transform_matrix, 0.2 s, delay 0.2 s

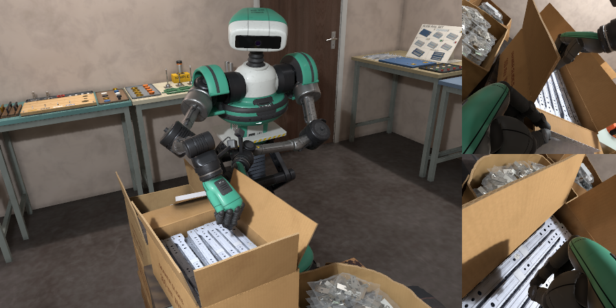R 636 -415 928, -17 -5 -98, 93 32 -17, 0, tips 14 41 124, 17 52 126, 6 44 64, -10 42 58, -22 42 52. L 446 -361 923, 15 -97 -21, -98 -18 11, 0, tips 18 -44 124, 21 -52 126, 7 -45 63, -10 -43 56, -22 -42 51. Base. Camera 1391 -742 1483, -83 38 -40, 44 90 -5
right matrix: -0.322 0.932 -0.167 0.636 0.947 0.318 -0.049 -0.415 0.008 -0.174 -0.985 0.928; gripper: 0.000; thumb: 0.014 0.041 0.124; index: 0.017 0.052 0.126; middle: 0.006 0.044 0.064; ring: -0.010 0.042 0.058; little: -0.022 0.042 0.052
left matrix: 0.146 -0.978 0.150 0.446 -0.189 -0.176 -0.966 -0.361 0.971 0.112 -0.211 0.923; gripper: 0.000; thumb: 0.018 -0.044 0.124; index: 0.021 -0.052 0.126; middle: 0.007 -0.045 0.063; ring: -0.010 -0.043 0.056; little: -0.022 -0.042 0.051
base: 0.000 0.000 0.000

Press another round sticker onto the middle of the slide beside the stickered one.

right matrix: -0.323 0.931 -0.169 0.637 0.946 0.319 -0.049 -0.415 0.008 -0.175 -0.984 0.928; thumb: 0.015 0.048 0.122; index: 0.017 0.045 0.123; little: -0.021 0.041 0.052
left matrix: 0.147 -0.977 0.152 0.446 -0.189 -0.178 -0.966 -0.361 0.971 0.113 -0.211 0.923; thumb: 0.022 -0.062 0.115; index: 0.020 -0.033 0.117; ring: -0.011 -0.042 0.056; little: -0.021 -0.042 0.051
